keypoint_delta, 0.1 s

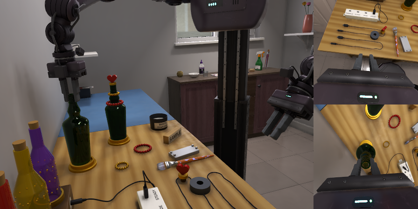R -295 172 751, 0 100 4, 98 0 -18, 26. L 301 264 590, -61 77 -20, -31 0 95, 20. Base. Camera 429, -2 27 96, 100 6 0

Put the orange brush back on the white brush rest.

R500510500526500498475500508 L500500500 B500500500
